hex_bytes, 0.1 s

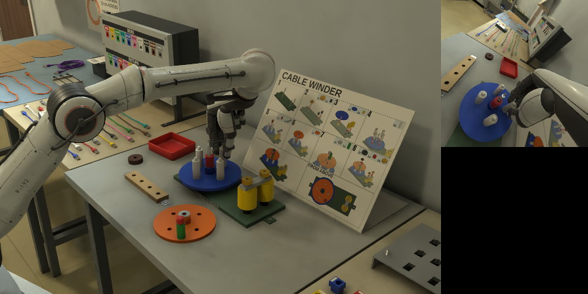R -5 612 1211, 0 100 0, -45 0 89, 10, tips 21 49 176, 33 82 178, 9 79 178, -14 61 80, -31 59 72. Base. Camera 700, -1 45 89, 100 2 0

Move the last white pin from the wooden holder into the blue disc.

801801812800800800FFF800800800800800800800800800800800800800800800800800800
